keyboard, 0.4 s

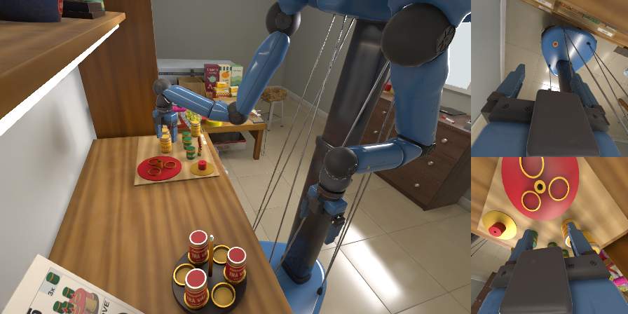R -274 512 957, 0 100 -1, -91 0 41, 71. L 278 514 477, 0 100 0, -45 0 89, 94. Base. Camera 645, 4 53 85, 100 -8 0

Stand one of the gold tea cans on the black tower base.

R> a23 f5 w60 q2
